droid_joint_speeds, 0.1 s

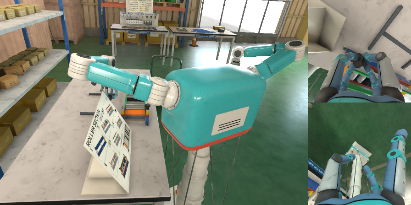R joints 53 116 -52 136 -72 75 43, 274 -422 1067, 1 1 -100, -99 12 -1, 32, tips 0 -23 123, 92 0 112, 0 23 123, -94 0 111. L joints 89 80 -92 105 -79 75 95, 445 367 1024, 0 0 -100, 60 80 0, 27, tips 0 19 122, 13 0 123, 0 -22 122, -22 0 122. Torso joints 497. Base. Camera -580 625 1586, 76 -42 -49, -45 -89 6

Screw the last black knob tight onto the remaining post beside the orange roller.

[0.00, -0.01, 0.00, -0.01, 0.00, 0.00, -0.01, 0.74, 0.000, 0.000, 0.000, 0.000, 0.000, 0.000, 0.000, 0.000, 0.000, 0.000, 0.000, 0.000, 0.14, -0.15, 0.04, 0.53, -0.07, 0.02, 1.34, 0.90, 0.000, 0.000, 0.000, 0.000, 0.000, 0.000, 0.010, 0.000, 0.000, 0.000, 0.000, 0.000, 0.000, 0.000, 0.000, 0.00]
